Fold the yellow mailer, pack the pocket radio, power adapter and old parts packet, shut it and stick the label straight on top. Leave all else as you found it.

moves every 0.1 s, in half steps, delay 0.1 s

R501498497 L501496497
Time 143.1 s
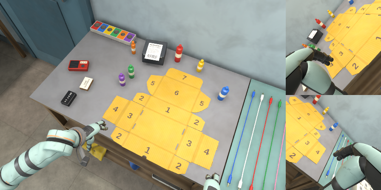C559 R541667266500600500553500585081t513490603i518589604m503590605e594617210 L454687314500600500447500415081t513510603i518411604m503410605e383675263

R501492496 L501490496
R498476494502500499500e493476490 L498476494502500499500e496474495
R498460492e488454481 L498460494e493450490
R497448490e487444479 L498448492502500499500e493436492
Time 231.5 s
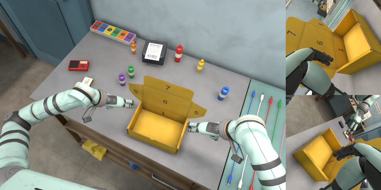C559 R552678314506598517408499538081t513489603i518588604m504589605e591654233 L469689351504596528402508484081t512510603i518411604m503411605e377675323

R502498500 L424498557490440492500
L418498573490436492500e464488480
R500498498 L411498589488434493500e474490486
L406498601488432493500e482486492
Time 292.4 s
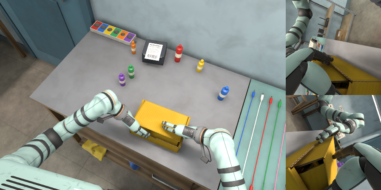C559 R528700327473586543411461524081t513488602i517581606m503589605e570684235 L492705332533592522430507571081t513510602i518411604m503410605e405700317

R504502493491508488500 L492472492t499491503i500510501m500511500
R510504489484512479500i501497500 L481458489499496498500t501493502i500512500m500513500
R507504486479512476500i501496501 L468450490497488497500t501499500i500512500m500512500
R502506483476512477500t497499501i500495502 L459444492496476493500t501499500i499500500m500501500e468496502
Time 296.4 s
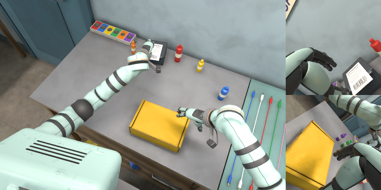C559 R542686331501600510422495562081t513489603i518589604m503589605e587658248 L505682416510589544480545413050t512492604i518430605m503429605e437682341

hold
hold
hold
L500508506
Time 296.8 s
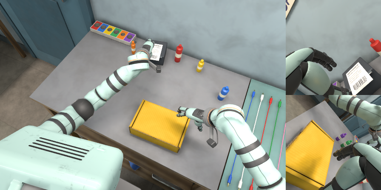C559 R541685330501599510422495562081t513489603i518589604m503589605e588658247 L505681415510589544480545413050t512492604i518430605m503429605e436682341

L503522518
L503536526
L504544532
L505548534
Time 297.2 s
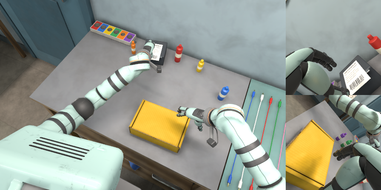C559 R542685330501599510422495562081t513489603i518589604m503589605e588658247 L506689421510589544480545413050t513492604i518430605m503429605e437681342

L505546534
L503536526
L502524516
L500510508
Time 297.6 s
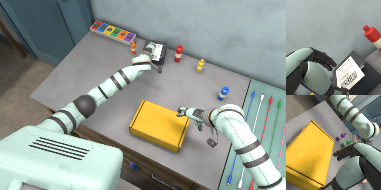C559 R542685330501599510422495562081t513489603i518589604m503589605e588658247 L508698427510589544480545413050t513492604i518430605m503429605e439678342

hold
hold
hold
R498498499500502500500t500503501i500495501m500496500 L497518505t500497500i500503500m500503500
R500500500500504500500t500508501i500489501m500491500 L499536511t500495500i500505500m500505500
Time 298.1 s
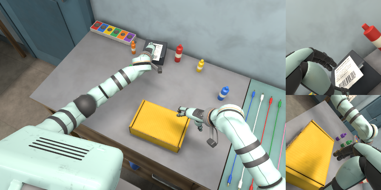C559 R541685330501599510422495563081t513489603i518589604m503589605e588658247 L508699428510589544480545413050t513492604i518430605m503429605e440677342

R502500499498506501500t500511501i500486501m500487500 L500532506t500495500m500505500
R504502499498510501500t500512500i500488500m500487500 L499522502t500495500i500505500m500505500
R506502498496512501500t500512500i500489500m500487501 L500512508t500496500i500505500m500505500
R508504498496514501500t500512500i500489500m500488500 L502500516t500496500i500505500m500505500
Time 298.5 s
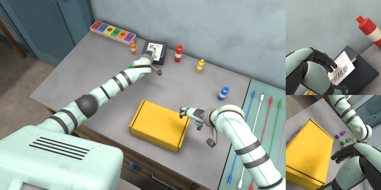C559 R543687330501600509426495567061t513502604i518574605m503576605e588658246 L508706430510589544480545413039t513487605i518436605m504435605e442676342

R508504500496516501500t500513500i500488500m500488500 L501494512t500496500i500505500m500505500
R508506500496516501500t500502500i500499500m500499500 L497492505t500496500i500505500m500505500
R508506500496516501500t500507499i500497499m500498499 L496490501t500496500i500505500m500505500
R508506500497516503500t500502500i500497500m500496500 L495490497t500496500i500505500m500505500
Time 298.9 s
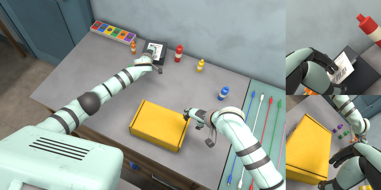C559 R545688330501600505434497575040t513512605i518564606m503566605e588657245 L509706433510589544480545413029t513483605i518442605m504441605e444672343

R508506500496516501500t500504500m500495500 L497490495t500495500i500505500m500505500
R508504498496514501500t500504500 L496490493t500495500i500505500m500505500
R506504498496512501500t500506500i500497500 L496490493t500495500i500505500m500505500
R504502499498510501500t500501500i500499500m500499500 L495492495t500495500i500505500m500505500
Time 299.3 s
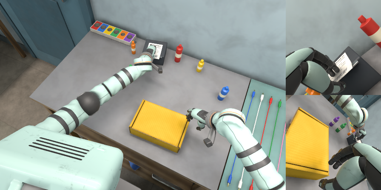C559 R547690330500600502443498582032t513516604i518561606m503562605e589657244 L509705432510589544480545413018t513478605i518447605m504447605e443673343

R502500499498508501500t500503500i500498500m500498500 L495492495t500495500i500506500m500505500
Rt500499500i500501500m500499500 L497492495t500495500i500506500m500506500
R499498498500502500500 L497492495t500495500i500506500m500506500
L497492495t500495500i500505500m500506500
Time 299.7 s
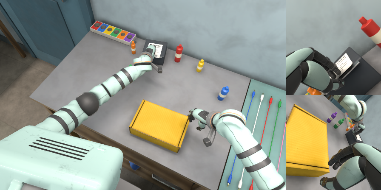C559 R548691330499600501448499585029t513519604i518559605m503560605e589657244 L509704432510589544480545413006t513472605i518454606m504453606e443674343

Lt500494500i500502500
L497494495t500494500m500501499
L494482491i500501499
L494464485502500499500t500493497i499508497m500506497
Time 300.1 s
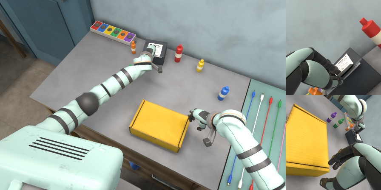C559 R548691330499600501448499585030t513518604i518560605m503560605e589657244 L508703431510589544480545413002t513468605i518455606m503454607e442675343

L491438473508500498500t501488495i499513495m500509496e476516502
L489422464514500496500t502484493i499512495e471522501
L489424466515500496500t502482492i499509496e479518499
L491432471517500495500t502481492i499507497m501504498e485514498
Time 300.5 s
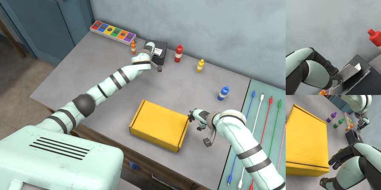C559 R548691330499600501448499585030t513518604i518560605m503560605e589657244 L507689426512586550480552417000t513468605i518461604m503458605e436680343

R498498501 L491446473517498495500e487514497
L492460471515498496500t502484493i499509496
L493478456515500496500
L496488437517502495500
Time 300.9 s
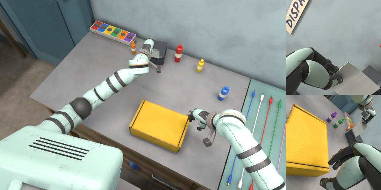C559 R548691330499600501448499585030t513518604i518560605m503560605e589657244 L506679420514578560483562424000t513467604i520460605m504458605e432685341

L502494413519504495500
L505496393519504495500
L510498380519504495500e487552452
L514498370519506493500e485538465
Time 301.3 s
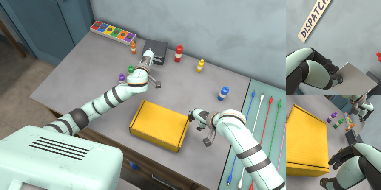C559 R548691330499600501448499585030t513518604i518560605m503560605e589657244 L507678400518569570483573434000t513467604i520460605m504458605e429697331

L515500366519506493500e489534464
L513502368519506495500e497536455
L512500377517506495500e503532454
L512502387517506495500e505528455
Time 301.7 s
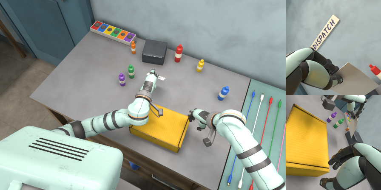C559 R548691330499600501448499585030t513518604i518560605m503560605e589657244 L510678372525557579484582446000t513467604i520460605m504458605e428704322

L512506394517504495500e504524458
L509512399517504494500e503520462
L508518403517504494500e501518463
L508522409515504496500e501518465
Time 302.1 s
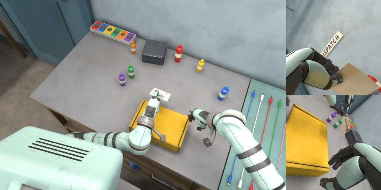C559 R548691330499600501448499585030t513518604i518560605m503560605e589657244 L513679349530545584486589457000t513467604i520460605m504458605e428709313

L506520428512504497500m500506497
L504514453508502498500
L500508477504502499500
L498502492
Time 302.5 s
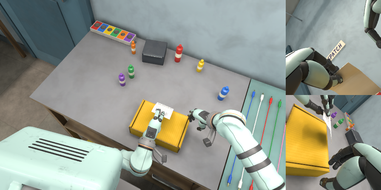C559 R548691330499600501448499585030t513518604i518560605m503560605e589657244 L514683336532538587487593465000t513467604i520460605m503458605e428711308

hold
hold
hold
R457516524 L498502499t502485494i497509496
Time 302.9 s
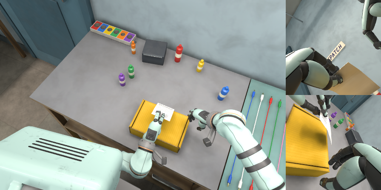C559 R548691330499600501448499585030t513518604i518560605m503560605e589657244 L514683336533538587487593465000t513467604i520460605m503458605e428711308

R421532545 L498508499t502486495i497508496
R439522534 L496514501t502487496i497508497m501505498
R474504513 L496520499t502488496i497507497m501504498
L496526491t502489496i498506497
